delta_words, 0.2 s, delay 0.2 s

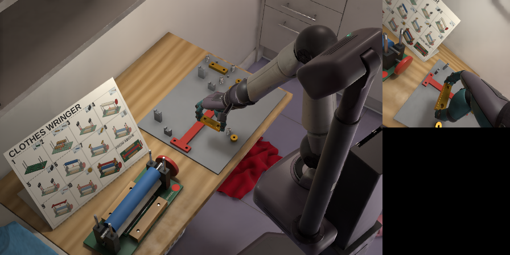R 68 1377 1125, 0 100 0, -82 0 57, 70, tips 15 6 125, 23 90 126, 6 90 125, -10 43 56, -22 42 51. Base. Camera 1534, 0 78 63, 100 0 0

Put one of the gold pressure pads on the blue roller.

R left 90 up 35 near 73 ccw 1 close 15t503543491i499478499m500479496r500501500l500500500 B500500500
